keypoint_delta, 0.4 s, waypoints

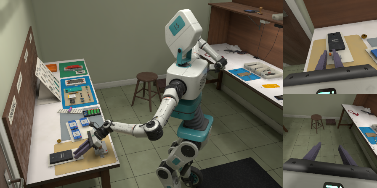R 609 884 2078, -8 62 78, 99 0 11, 76. L -386 1005 1143, -76 59 -27, -33 1 94, 24. Base. Camera 1035, 0 47 88, 100 1 0

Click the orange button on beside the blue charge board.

R500500500 L500504500507500477491501522
